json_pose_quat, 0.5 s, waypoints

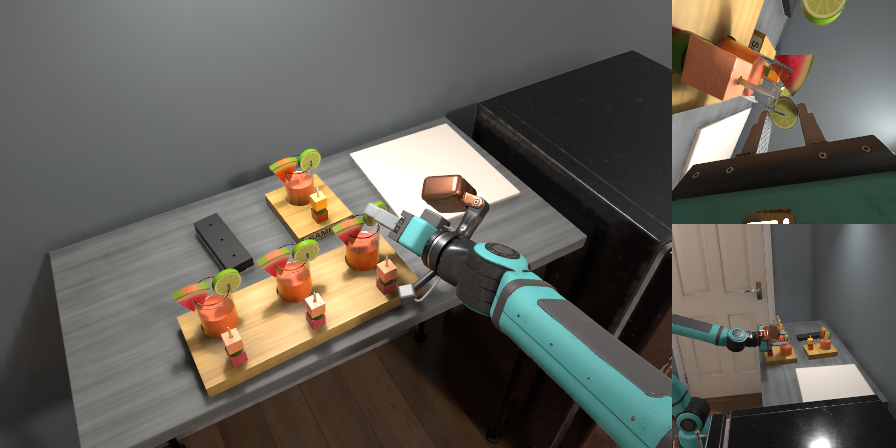R 522 100 1003, 91 39 -16, -13 60 79, 38. Base. Camera -83 330 1625, 69 -18 -70, -29 -96 -5
{"arm": {"position": [0.522, 0.100, 1.003], "rotation": [0.510, 0.193, 0.736, 0.401], "gripper": 0.038}, "base": [0.000, 0.000, 0.000]}

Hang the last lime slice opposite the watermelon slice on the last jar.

{"arm": {"position": [0.522, 0.100, 1.001], "rotation": [0.507, 0.200, 0.732, 0.409], "gripper": 0.036}}
